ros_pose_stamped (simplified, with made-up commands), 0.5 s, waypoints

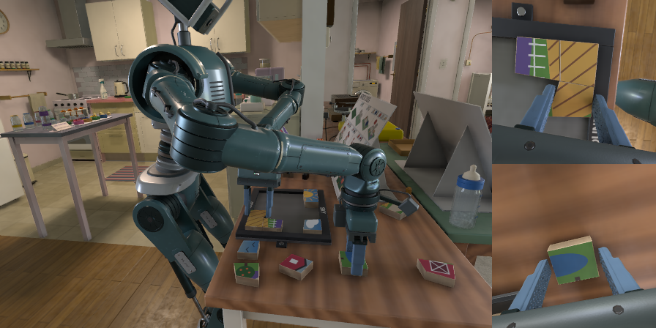R 460 -359 26, -1 0 -100, -8 -100 0, 62. L 246 -182 33, -5 -25 -97, -98 21 -1, 48. Base. Camera 319 -878 405, -13 94 -32, 99 13 -5
right_pose: {position: {x: 0.4600, y: -0.3586, z: 0.0255}, orientation: {x: 0.999, y: -0.039, z: -0.004, w: 0.001}}
right_gripper: {position: 0.0618}
left_pose: {position: {x: 0.2456, y: -0.1818, z: 0.0332}, orientation: {x: 0.625, y: -0.770, z: 0.084, w: 0.098}}
left_gripper: {position: 0.0482}
base: {forward: 0.0000, left: 0.0000, turn_left: 0.000}

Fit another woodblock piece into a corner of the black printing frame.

right_pose: {position: {x: 0.4599, y: -0.3586, z: 0.0334}, orientation: {x: 0.999, y: -0.039, z: -0.004, w: 0.001}}
right_gripper: {position: 0.0488}
left_pose: {position: {x: 0.2456, y: -0.1818, z: 0.0391}, orientation: {x: 0.624, y: -0.770, z: 0.084, w: 0.098}}
left_gripper: {position: 0.0632}
base: {forward: -0.0001, left: 0.0001, turn_left: 0.000}
